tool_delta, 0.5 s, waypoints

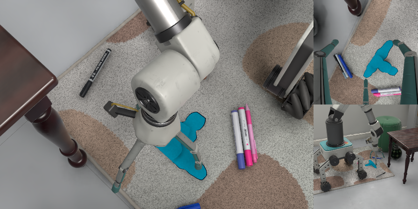R -31 853 215, -10 99 -11, 68 15 72, 175, tips 0 -101 197, 87 51 197, -87 51 197. Base. Camera 916, -2 93 36, 100 2 0

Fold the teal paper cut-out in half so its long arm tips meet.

R500504529500500500500t500500500i500500500m500500500 B500500500
